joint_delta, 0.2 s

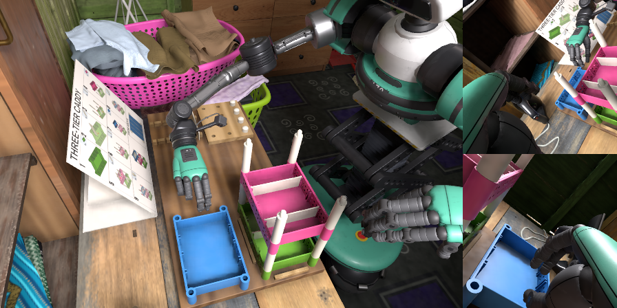R joints 88 17 -66 49 122 -55 -73, 699 29 122, 8 44 -90, 17 88 44, 26, tips 15 26 125, 23 67 125, 6 67 125, -10 40 66, -22 39 60. L joints 46 70 14 103 104 -87 -26, 520 364 361, 17 -18 -97, -67 70 -25, 96, tips 15 12 123, 21 -106 124, 4 -106 125, -12 -107 122, -28 -104 102. Torso joints 90. Base. Camera 863 449 752, -34 -61 -72, -89 45 4

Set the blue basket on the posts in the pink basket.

R485486508473499498472499t500500500i500501500r500500500l501501499 L499500500500500500500500 B500500500
